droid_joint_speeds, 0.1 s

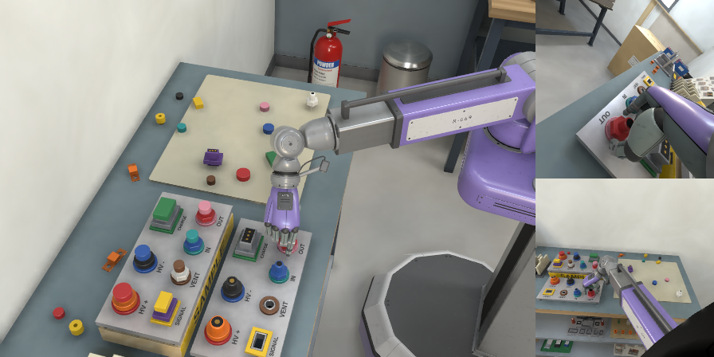R joints -36 86 108 36 -76 -79, 476 446 52, 1 0 -100, -33 94 -1, 28, tips 15 15 122, 15 80 123, 6 36 87, -9 32 79, -18 32 70. Torso joints 696. Base. Camera 230 1204 1086, 25 -64 -72, -93 -38 1

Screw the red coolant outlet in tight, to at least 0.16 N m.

[-0.09, 0.02, 0.217, -0.13, -1.19, -1.57, 0.70, 0.000, 0.000, 0.000, 0.000, 0.000, 0.000, 0.000, 0.000, 0.000, 0.000, 0.000, 0.000, 0.000, 0.000, 0.000, 0.000, 0.000, 0.000, 0.00]
